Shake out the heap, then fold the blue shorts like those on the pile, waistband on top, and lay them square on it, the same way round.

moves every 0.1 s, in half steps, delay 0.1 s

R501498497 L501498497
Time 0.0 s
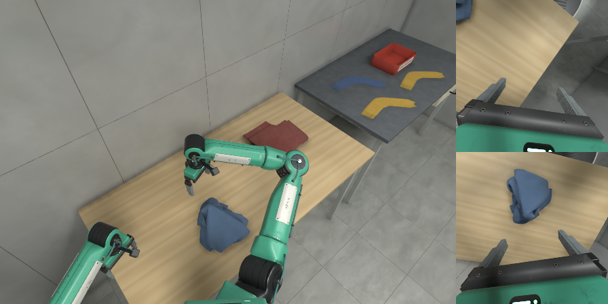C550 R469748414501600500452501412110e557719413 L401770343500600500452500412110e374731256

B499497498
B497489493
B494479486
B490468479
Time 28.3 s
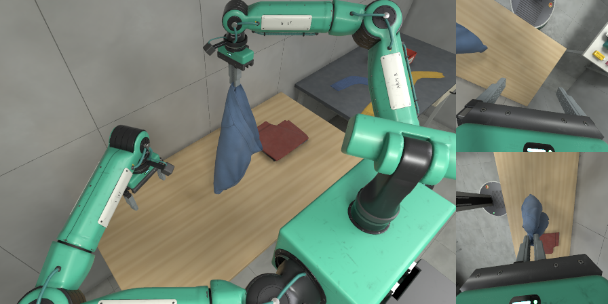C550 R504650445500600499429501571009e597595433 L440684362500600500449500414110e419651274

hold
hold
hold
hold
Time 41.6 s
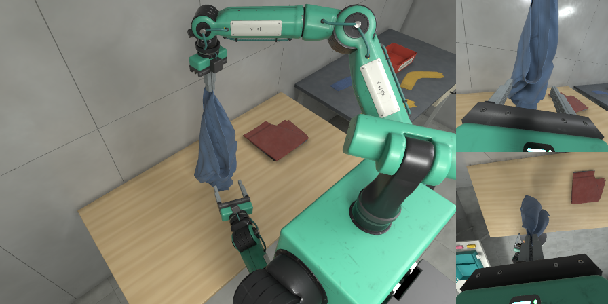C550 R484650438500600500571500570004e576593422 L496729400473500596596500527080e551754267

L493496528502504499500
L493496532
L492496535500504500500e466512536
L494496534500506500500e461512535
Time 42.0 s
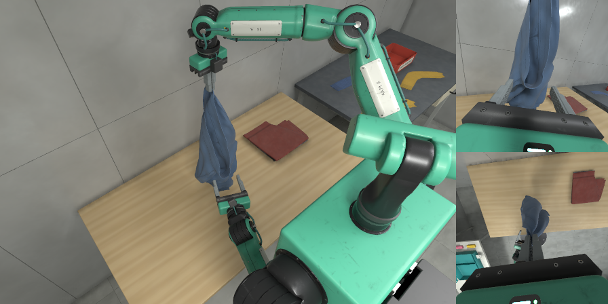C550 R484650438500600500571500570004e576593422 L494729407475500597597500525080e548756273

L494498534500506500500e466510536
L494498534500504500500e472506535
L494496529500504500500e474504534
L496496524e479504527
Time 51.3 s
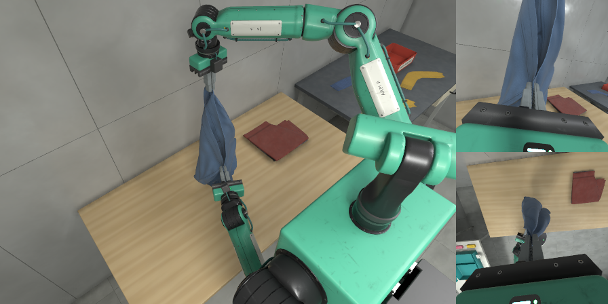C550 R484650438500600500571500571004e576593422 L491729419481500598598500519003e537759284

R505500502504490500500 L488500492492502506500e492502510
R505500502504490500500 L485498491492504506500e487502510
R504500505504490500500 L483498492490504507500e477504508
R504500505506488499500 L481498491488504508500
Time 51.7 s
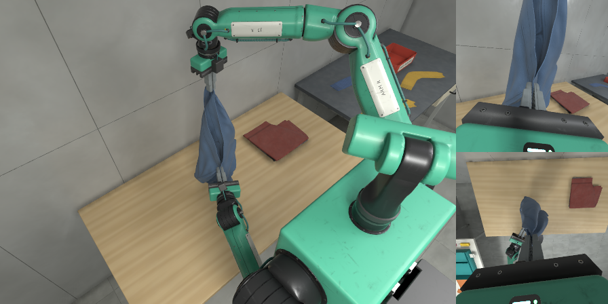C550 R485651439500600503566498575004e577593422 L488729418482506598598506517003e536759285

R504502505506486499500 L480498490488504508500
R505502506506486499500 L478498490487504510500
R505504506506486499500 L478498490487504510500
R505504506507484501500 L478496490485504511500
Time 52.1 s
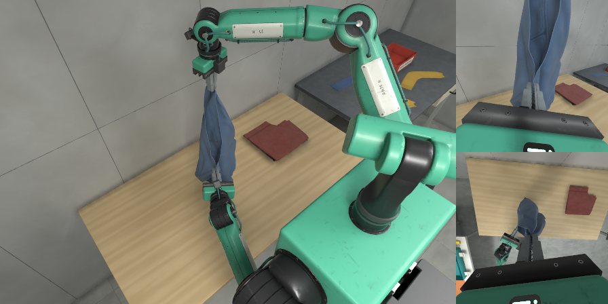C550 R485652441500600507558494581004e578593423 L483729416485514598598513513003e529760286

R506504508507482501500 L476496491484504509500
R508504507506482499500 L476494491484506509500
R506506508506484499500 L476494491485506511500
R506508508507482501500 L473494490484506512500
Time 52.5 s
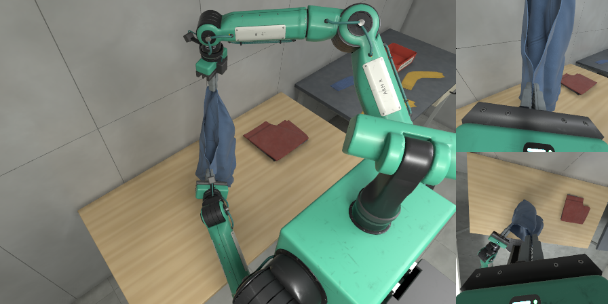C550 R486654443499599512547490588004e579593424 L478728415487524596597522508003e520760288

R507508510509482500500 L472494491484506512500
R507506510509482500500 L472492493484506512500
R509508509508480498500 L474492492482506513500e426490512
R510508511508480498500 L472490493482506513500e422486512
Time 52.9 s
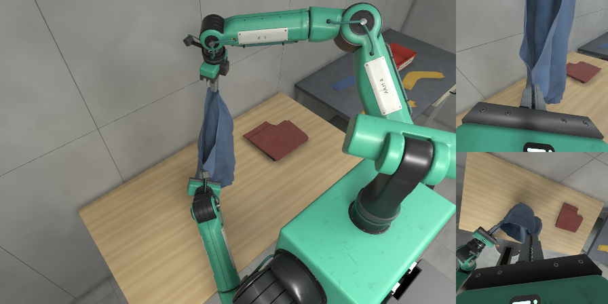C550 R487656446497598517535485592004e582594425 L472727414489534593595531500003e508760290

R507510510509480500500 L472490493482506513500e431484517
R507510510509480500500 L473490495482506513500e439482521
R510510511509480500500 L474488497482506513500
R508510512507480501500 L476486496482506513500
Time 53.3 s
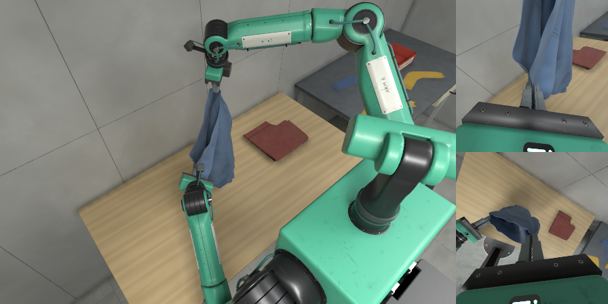C550 R488659449495597523520479596004e584594427 L465725412489546588591539491003e493757293

R508510512509478500500 L476486496480506514500
R508512512509478500500 L474486497480506514500
R510512511508480498500e508504507 L472484497482506513500
R510512511508480498500e506504508 L475482498482506513500
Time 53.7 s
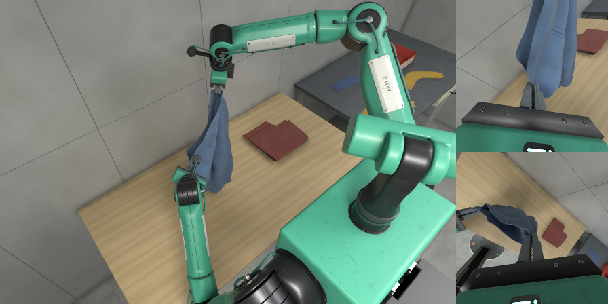C550 R489662452490596527505473596004e587595429 L459723412488557581587546481003e481752298

R510512511509480500500e509508509 L475478498482508513500
R510514511509480500500e510510511 L475476498482506513500
R508516512509480500500e508510512 L476472500482506513500
R508516512509480500500 L477470502482506513500e439452526
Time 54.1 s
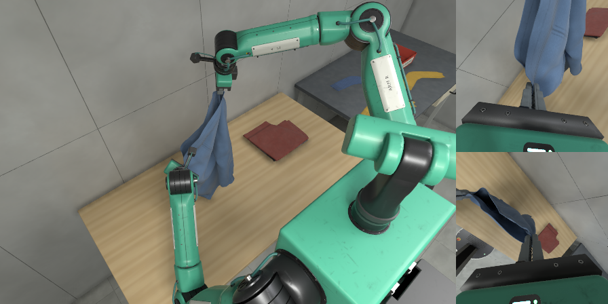C550 R491666455487594531490467594004e590596431 L453719412486566573581551470003e471745304

R510516511507480501500 L477470502482506513500e426442517
R510516511506482499500 L476466500484506512500e424436513
R509516509508482498500e508524523 L476464500483506510500e429432513
R507516510509482500500e512534530 L478466499483506510500e434430515
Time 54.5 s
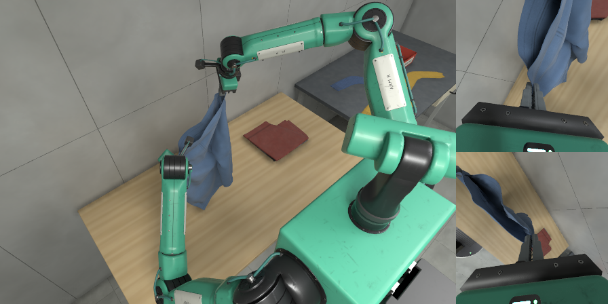C550 R492670458482592534477463590004e593597434 L448713413482574565574553460003e456733308

R510516511507482501500e512530525 L478466501484506512500e440430514
R510518511506482499500 L479464503485506511500e447430514
R509516509506484499500 L481462502485506511500e451428514
R507514506507484501500 L481464502485506511500e458428513
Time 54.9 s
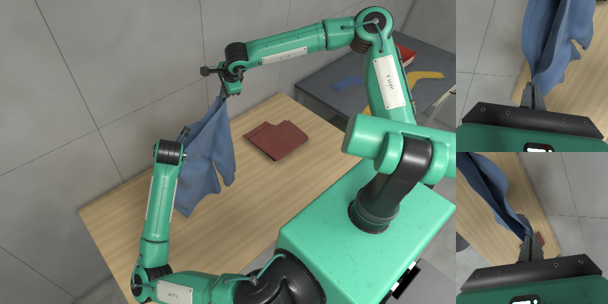C550 R493674461478591536465458584004e597602438 L442705414478580556568554450003e443718311

R507514506507484501500 L483464501486504509500e463430515
R508514507506486499500 L483466501488504508500e468434512
R509514509506486499500 L484466503488504508500e470432512
R508514507506488499500 L486468504488504508500e476438511
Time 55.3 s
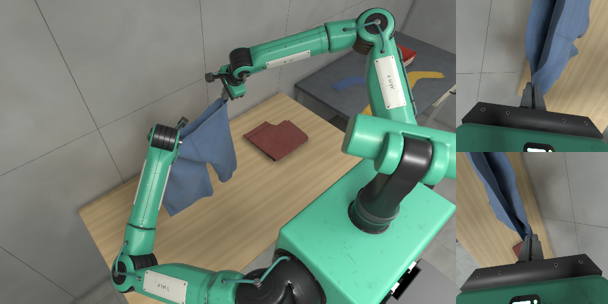C550 R494678463473589538455454577004e600604440 L438698415474584548563552442003e435703313

R508514507504488500500 L488470503489504510500e485450516
R507510506504490500500 L490472502491504509500e490458516
R506508504504490500500 L490474502492504506500e491460513
R505506502504490500500e501518513 L489476501492502506500e492462512
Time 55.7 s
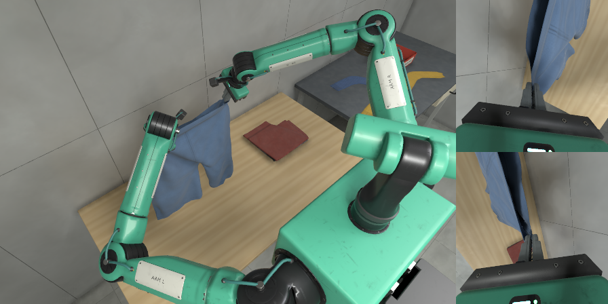C550 R495681465470588538449452571004e602606442 L435692416471586542558551436003e431692315

R505506502504492500500 L491480500494502505500e493464510
R505504502 L496486500
L498492496498500501500
hold
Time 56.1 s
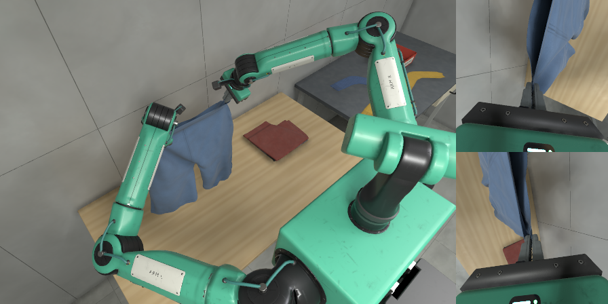C550 R496683465468587538445450567004e603608443 L433688417469587539555550433003e429685317

hold
hold
hold
hold
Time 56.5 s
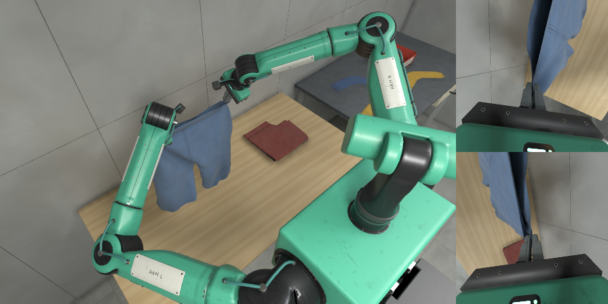C550 R496683465468587538445450567004e603608443 L433688417469587538555549433003e429685317

hold
hold
hold
hold
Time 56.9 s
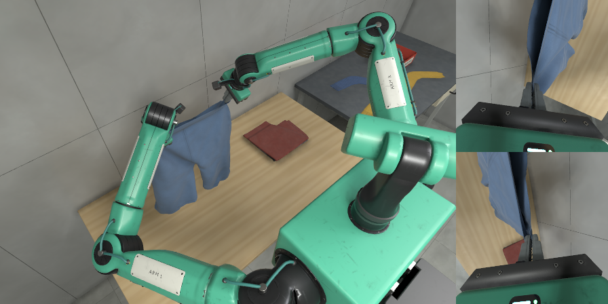C550 R496683465468587538445450567004e603608443 L433688417469587538555549433003e429685317

hold
hold
hold
hold
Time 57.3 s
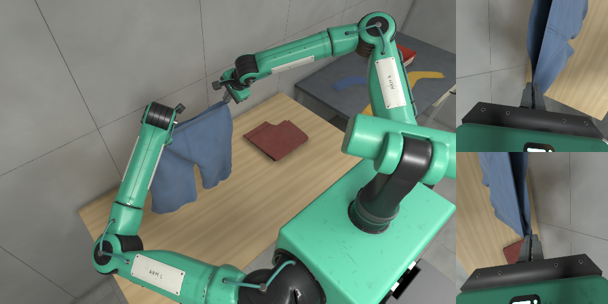C550 R496683465468587538445450567004e603608443 L433688417469587538555549433003e429685317

hold
hold
hold
hold
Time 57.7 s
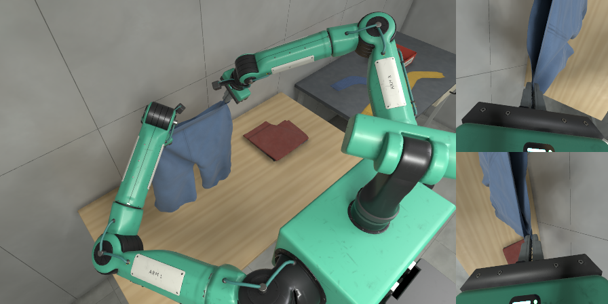C550 R496683465468587538445450567004e603608443 L433688417469587538555549433003e429685317

hold
hold
hold
hold
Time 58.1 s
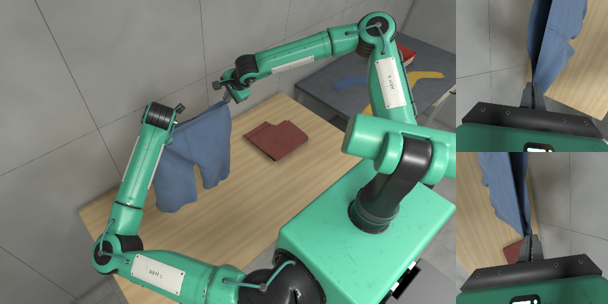C550 R496683465468587538445450567004e603608443 L433688417469587538555549433003e429685317

hold
hold
hold
hold
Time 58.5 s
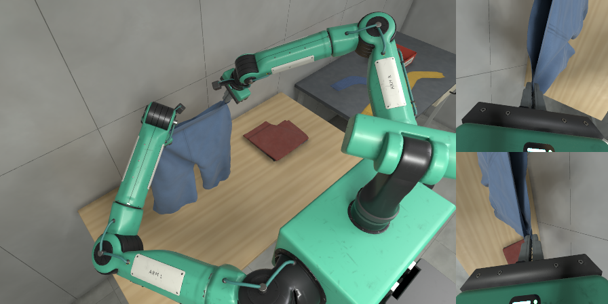C550 R496683465468587538445450567004e603608443 L433688417469587538555549433003e429685317

hold
hold
hold
hold
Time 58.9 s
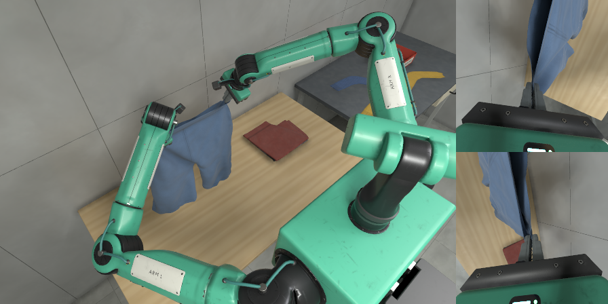C550 R496683465468587538445450567004e603608443 L433688417469587538555549433003e429685317

hold
hold
hold
hold
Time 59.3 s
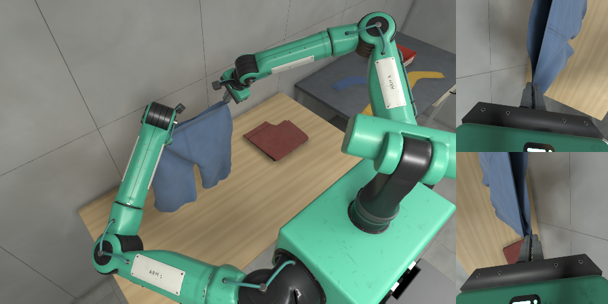C550 R496683465468587538445450567004e603608443 L433688417469587538555549433003e429685317

hold
hold
hold
hold
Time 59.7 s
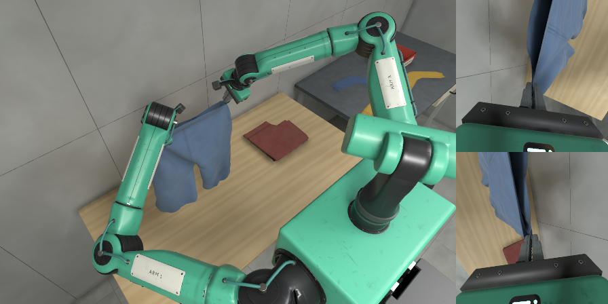C550 R496683465468587538445450567004e603608443 L433688417469587538555549433003e429685317

hold
hold
hold
hold
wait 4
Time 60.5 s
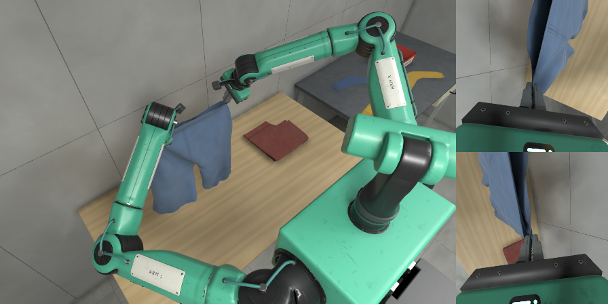C550 R496683465468587538445450567004e603608443 L433688417469587538555549433003e429685317

hold
R500498496 L504500500
R490486498 L503488512
R460430538 L472432548
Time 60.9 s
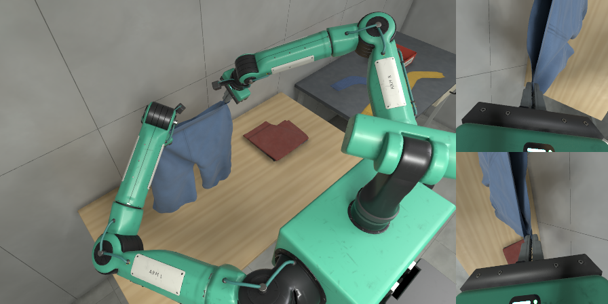C550 R495683465468587538445450567004e603608443 L433688417469587538555549433003e429685317

R441390567 L447392571
R489474514 L490472516
R541572450 L542570452e492560459
R517516479 L515518480e500526491
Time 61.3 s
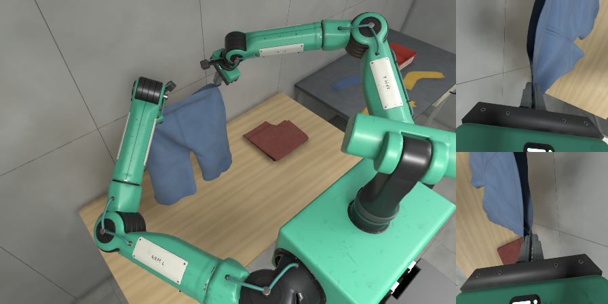C550 R488672473468587538445450567004e598608442 L428677426469587538555549433003e431675325

R466416536 L466420536
R493476508 L493476510
R540580457e518508509 L539578456
R512524488e499504503 L511526486
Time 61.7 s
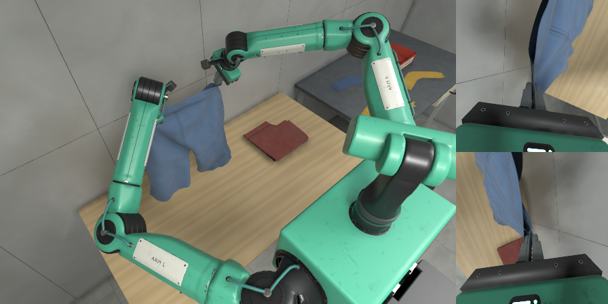C550 R489671472468587539445450567004e598608442 L428676425469587538555550433003e431676325

R465418538e464498493 L466422540
R494474505e487502500 L496476506
R548586447e523512511 L549586444
R552588441e523512511 L549592440
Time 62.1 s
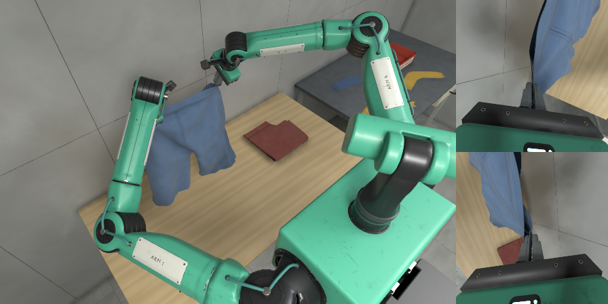C550 R488672472468587539445450567004e598607442 L428676425469587538555549433003e431675325

R523526469e504504505 L524532467
R506498493
hold
hold
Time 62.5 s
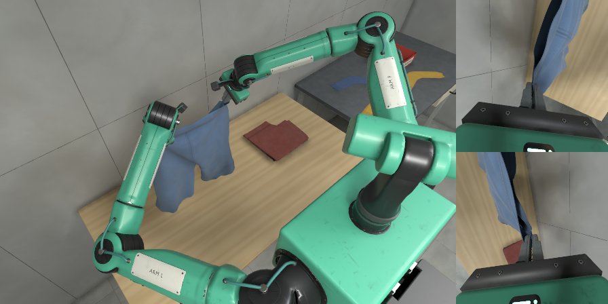C550 R495683464468586539445450567004e602608443 L434688417468587539555550433003e429684318

hold
hold
hold
hold
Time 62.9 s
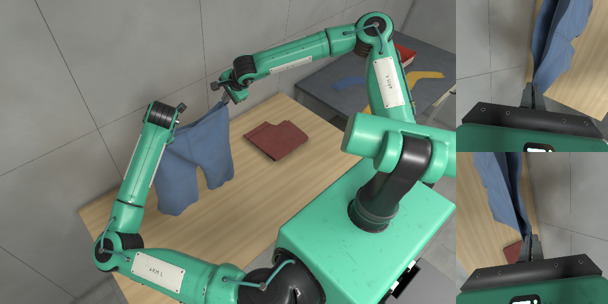C550 R494683465468587538445450567004e602608444 L434688418469587538555549433003e429684318

hold
hold
hold
hold
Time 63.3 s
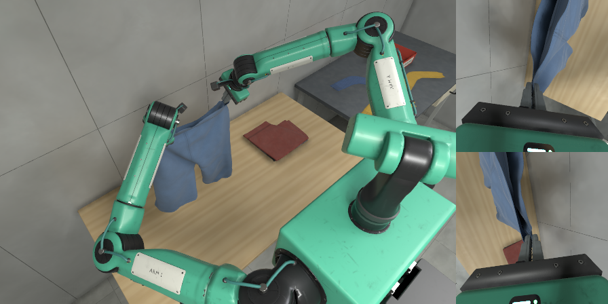C550 R495683465468587539445450567004e602608444 L434688418469587538555549433003e429684318

hold
hold
hold
hold
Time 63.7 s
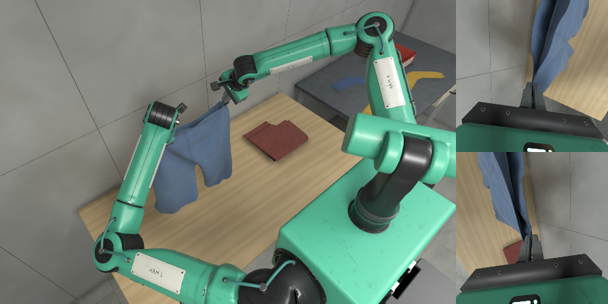C550 R495683465468587539445450567004e602608444 L434688418469587538555549433003e429684318

hold
hold
hold
hold
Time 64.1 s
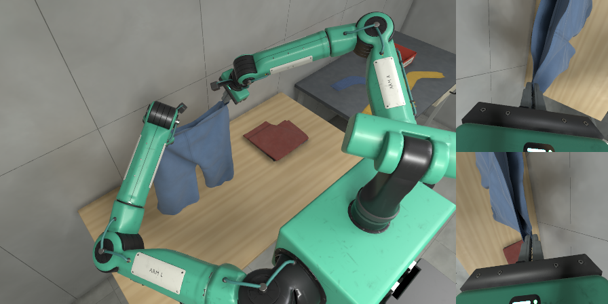C550 R495683465468587539445450567004e602608444 L434688418469587538555549433003e429684318

hold
hold
hold
hold
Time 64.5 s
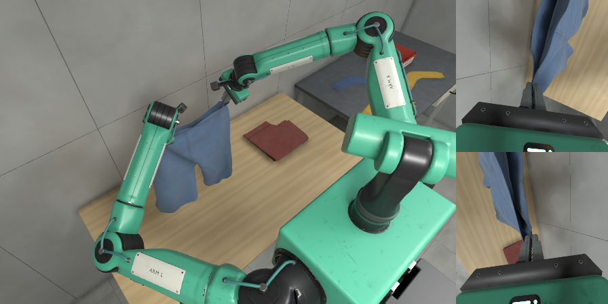C550 R495683465468587539445450567004e602608444 L434688418469587538555549433003e429684318

hold
hold
hold
hold
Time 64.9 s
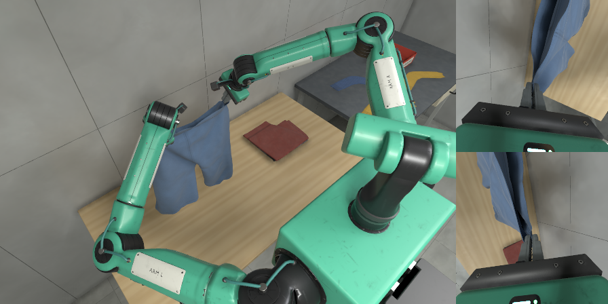C550 R495683465468587539445450567004e602608444 L434688418469587538555549433003e429684318

hold
hold
hold
hold
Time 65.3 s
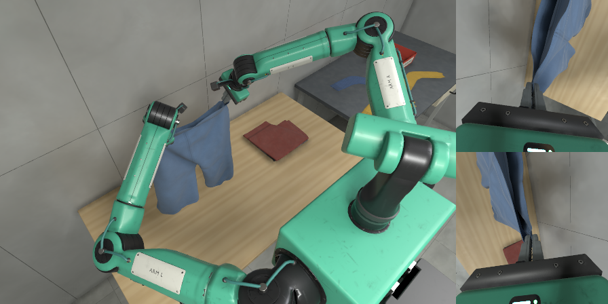C550 R495683465468587539445450567004e602608444 L434688418469587538555549433003e429684318

hold
hold
hold
hold
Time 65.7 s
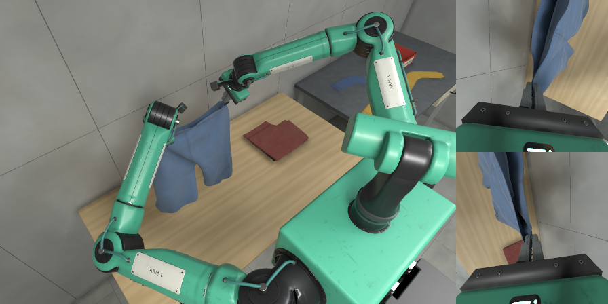C550 R495683465468587539445450567004e602608444 L434688418469587538555549433003e429684318

hold
hold
hold
hold
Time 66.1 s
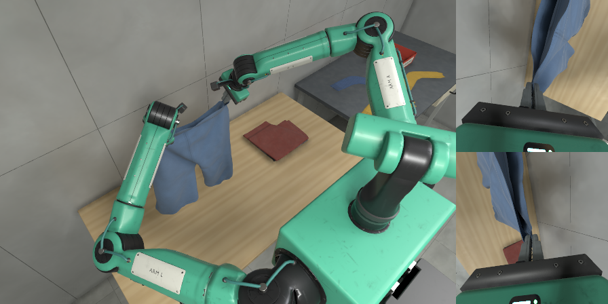C550 R495683465468587539445450567004e602608444 L434688418469587538555549433003e429684318

hold
hold
hold
hold
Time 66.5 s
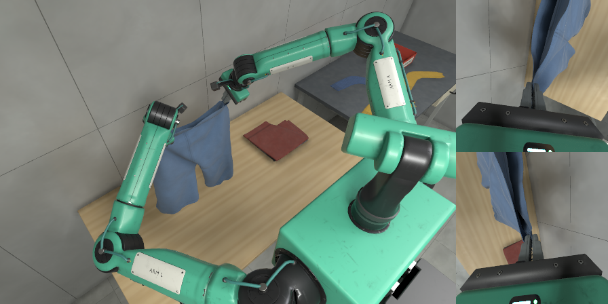C550 R495683465468587539445450567004e602608444 L434688418469587538555549433003e429684318

hold
hold
hold
hold
hold
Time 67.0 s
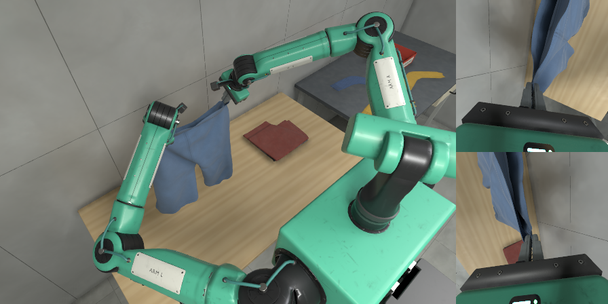C550 R495683465468587539445450567004e602608444 L434688418469587538555549433003e429684318

hold
hold
hold
hold
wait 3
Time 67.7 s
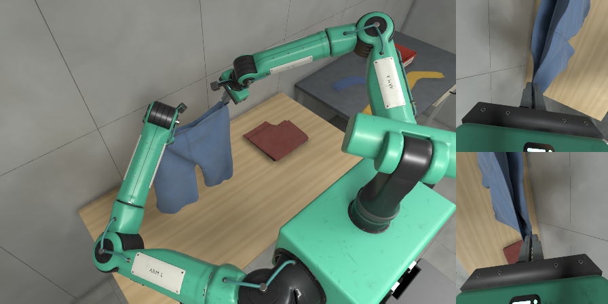C550 R495683465468587539445450567004e602608444 L434688418469587538555549433003e429684318

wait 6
R488498517503500501500 L486498517503500503500
R473500537503500503500 L468498537504500505500
R464502545504500505500 L458502543504500505500
R463504548507500506500 L459502545505500506500e512500525
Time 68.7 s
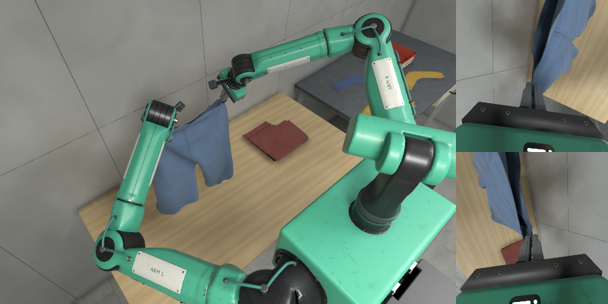C550 R492683469467586540445449566004e600610444 L431688422468586540554551434003e430683320

R465504547507500506500 L459502545507500506500
R465506547507500506500 L461504544507500506500
R465508547507500506500e457528502 L459504545507498506500
R463510548507500506500e454530501 L458506548508500507500
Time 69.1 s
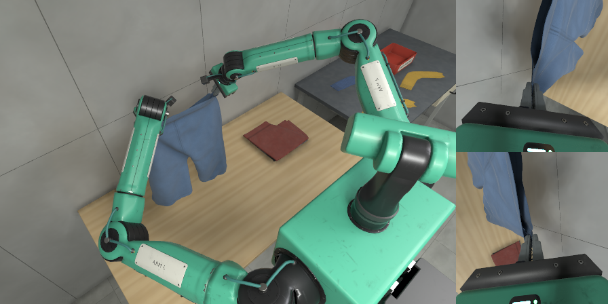C550 R483685480465583543447444564004e593615445 L421690432465583543553555436003e432683324

R460512552507500506500e453536502 L456508549508500507500
R458514552507500506500e451542503 L455510550507500506500
R455516556506500504500e443548500 L453514555505500506500
R453520559506500504500 L450518558504500505500
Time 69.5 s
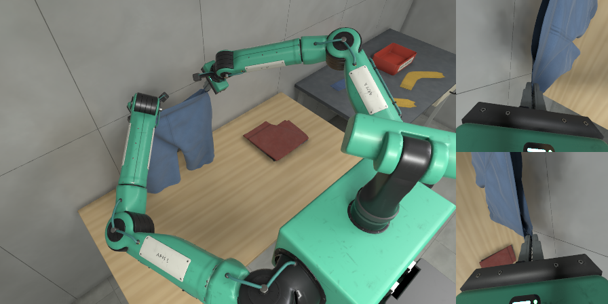C550 R474688491462580546449440562004e584621446 L412693444462580547551560438003e435681331

R451526560 L450524558504498505500
R454532557503500503500 L452530558
R468536541503500503500 L464536541503500503500
R484542523503500503500 L482542519
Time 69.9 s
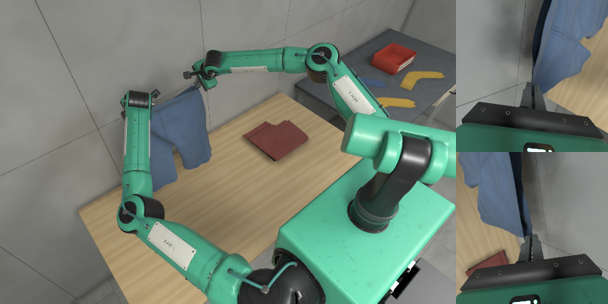C550 R463695504460578548450438560004e572633445 L401699457460578548550563440003e442678341

R505550497 L502550495
R518560476500500500500 L518560476500500500500
R530572464499500498500 L529570462
R534574460499500498500e518534516 L534576458497500499500e496560467
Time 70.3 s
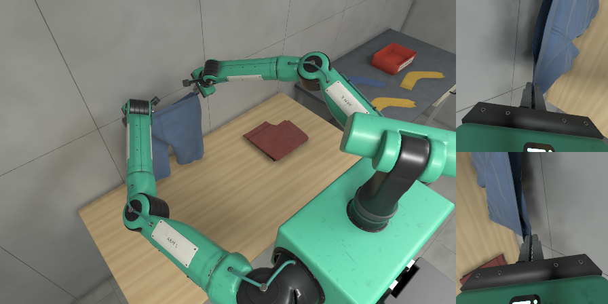C550 R462707506460578548451437560004e569639446 L400710458460577549549563440003e443683341

R536574459497500497500 L535576457497500497500
R536572459496500495500 L535572457496500495500
R537568456496500495500e516538515 L535568457496500495500
R539562456496500495500e521542517 L536564455494498496500
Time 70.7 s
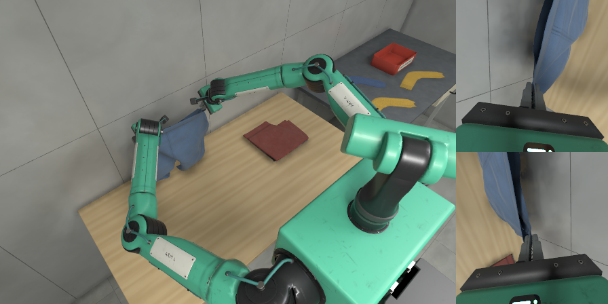C550 R469723497461580547449439561004e575644449 L407727450461579547550561439003e440695332

R541562455494500496500e517532512 L539562451494498496500
R540560453494500496500 L541562450494500496500
R543562449495500494500 L542564448493500494500
R545560449495500494500e513534509 L542560448495500494500
